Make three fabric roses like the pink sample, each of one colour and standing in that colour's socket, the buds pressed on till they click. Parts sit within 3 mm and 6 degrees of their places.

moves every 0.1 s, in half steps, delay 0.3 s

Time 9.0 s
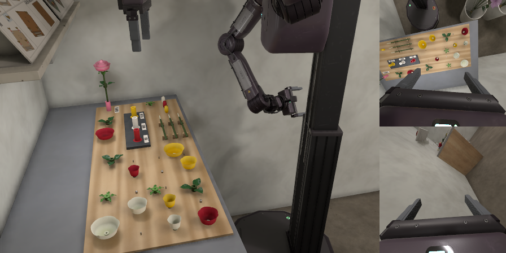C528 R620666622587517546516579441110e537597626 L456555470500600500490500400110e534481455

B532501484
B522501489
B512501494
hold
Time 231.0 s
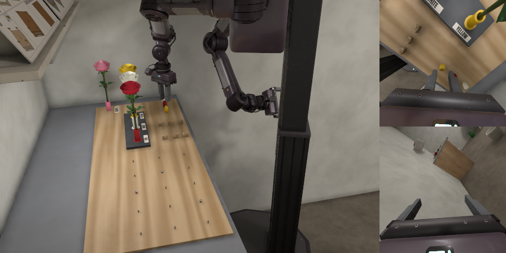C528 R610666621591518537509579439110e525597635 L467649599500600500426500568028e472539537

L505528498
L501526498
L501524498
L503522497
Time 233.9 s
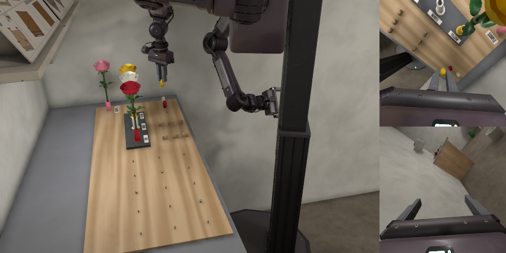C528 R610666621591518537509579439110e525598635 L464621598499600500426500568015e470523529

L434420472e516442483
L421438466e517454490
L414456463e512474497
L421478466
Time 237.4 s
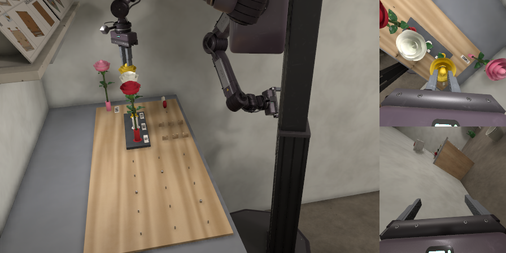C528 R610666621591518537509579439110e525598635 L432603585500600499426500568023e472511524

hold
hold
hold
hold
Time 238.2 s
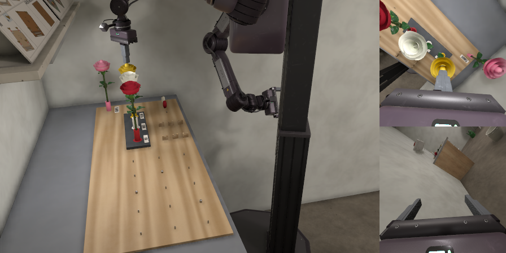C528 R610666621591518537509579439110e525598635 L432601585500600500426500568000e472509523

L501506498
L503510499
L503510497
L504514495
L504518495
hold
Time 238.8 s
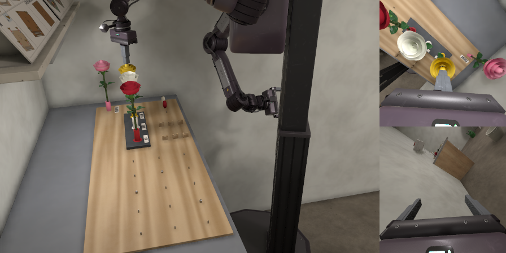C528 R610666621591518537509579439110e525598635 L432602585499600500426499568000e472510523

L503518497
hold
hold
hold
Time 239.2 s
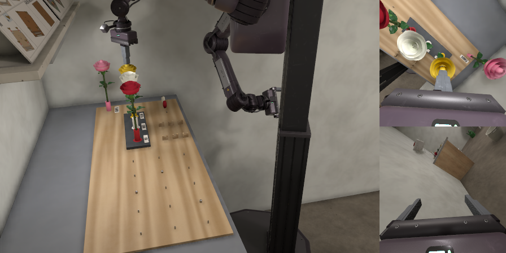C528 R610666621591518537509579439110e525598635 L432602585499600501426499567000e471510523

L504512495
L503506497
L503502497
L503494497498500499528
L503482497
L503472497
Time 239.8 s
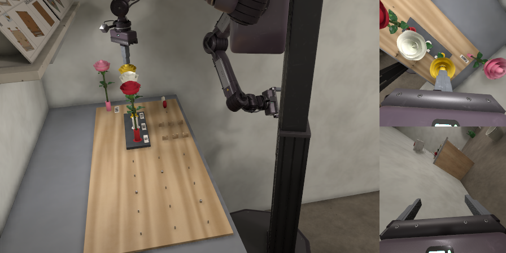C528 R610666621591518537509579439110e525598635 L432602585499600500426499568000e472510524

hold
L506498496
L504504495
hold
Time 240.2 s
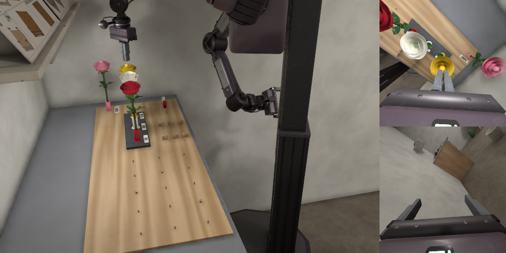C528 R610666621591518537509579439110e525598636 L432598585500600500426500568025e472508524

hold
hold
hold
hold
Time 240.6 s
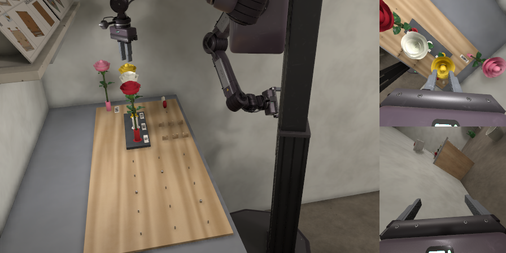C528 R610666621591518537509579439110e525598636 L432599585500600499426500568028e472509524

B499498495
B496494481
B492489463
B488485450
B487484447
B489486453
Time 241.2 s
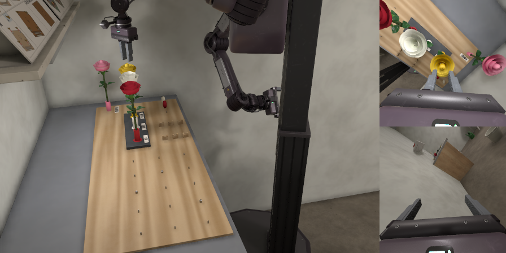C528 R613666620593517533507579439110e532598640 L434599591500600500429500570028e473509531

B493490467
B497496485
hold
hold
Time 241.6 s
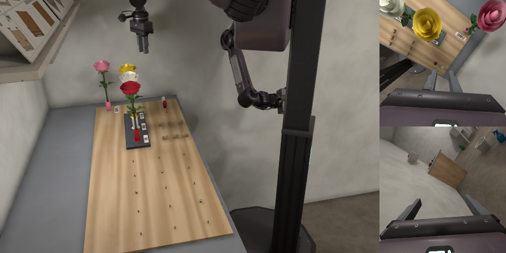C528 R631667619596518519497579439110e550598649 L450599617499600499440500580028e477509549

hold
hold
hold
hold
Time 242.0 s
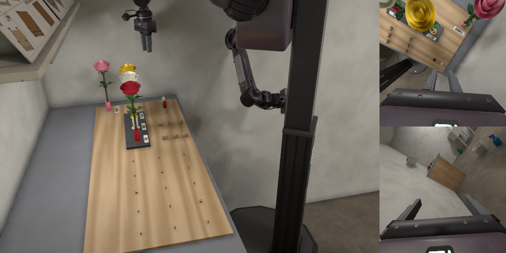C528 R630666617597517518497579439110e550598649 L449599617500600500441500581028e476509549

hold
hold
hold
L504508500
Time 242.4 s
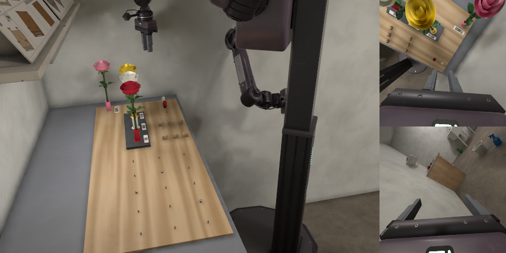C528 R631667618597518518497579439110e551598649 L450599618499600499441500581028e477509550

R503500499 L513520505
L518548508
L521574511
L522592514
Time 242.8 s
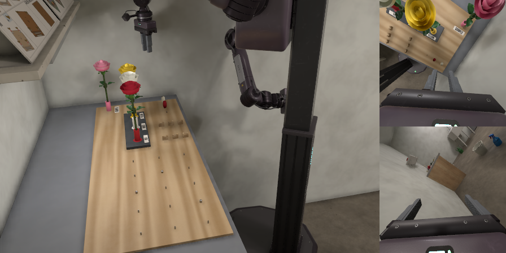C528 R631666617597518518497579439110e550598649 L451601618500600500441500581028e476510550

L524600515
L525604513
L525602513
L523594512e510576528
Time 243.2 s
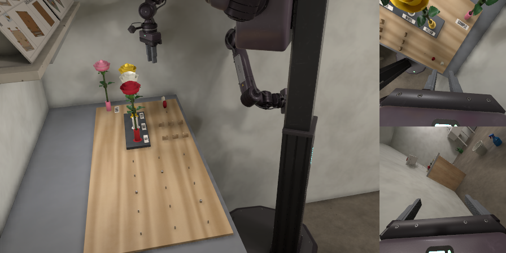C528 R631666618597518518497579439110e551598649 L455618622500600499441501581028e476522556

L519586510e513584521
L515570506e515570515
L510550502e515548515
L504524500502500501500
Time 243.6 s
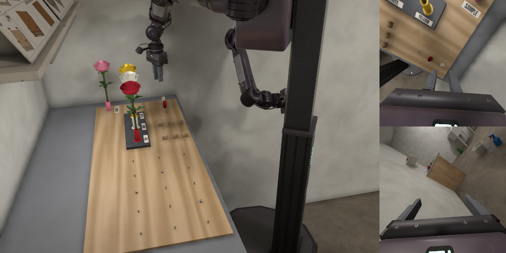C528 R631667618597518518497579439110e550598649 L460642625500600499441500581028e478538561

L503508497
hold
hold
L503510499
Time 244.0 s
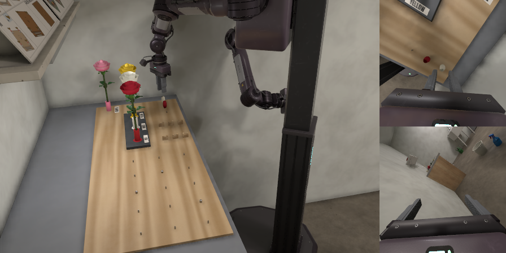C528 R631666618597518518497579439110e551598649 L461649626500600500441500581028e480545562

L504522500501500498500
L505526498e511532505
L502524496e512532503
L502524494
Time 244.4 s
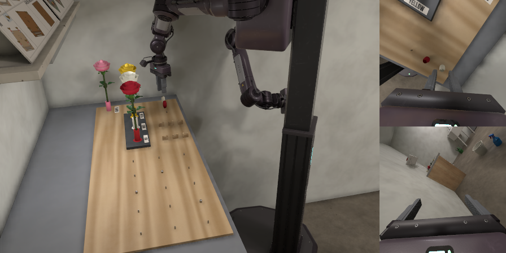C528 R631666618597518518497579439110e551598649 L461651627500600500441500581028e481547563

L502520496
L502512496
hold
L502498496
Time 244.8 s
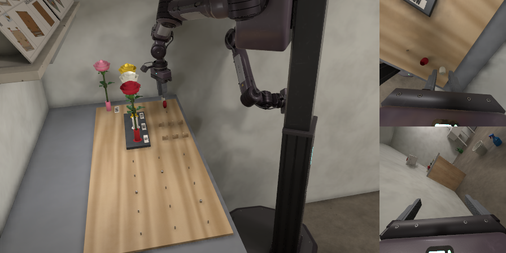C528 R631666618597518518497579439110e551598649 L461658626501600500441500581028e482552564

L502498496502500501486
hold
hold
hold
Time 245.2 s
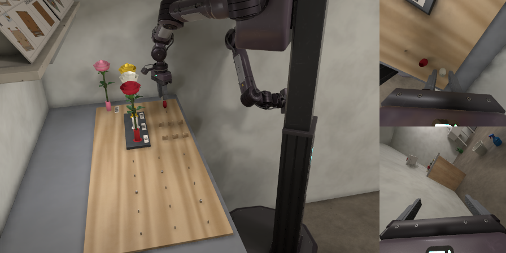C528 R631666618597518518497579439110e551598649 L462658627500600500441500581028e482552564

hold
hold
hold
hold
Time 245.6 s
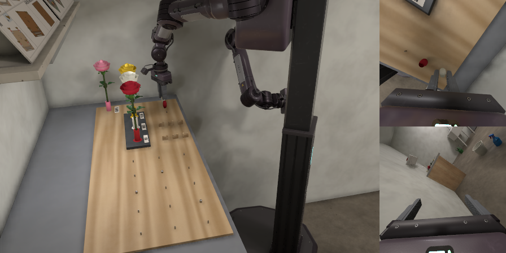C528 R631666618597518518497579439110e551598649 L462658626500600501441500581017e482552564

L502488496
L502478496
L499466493
L497458486
L493442471
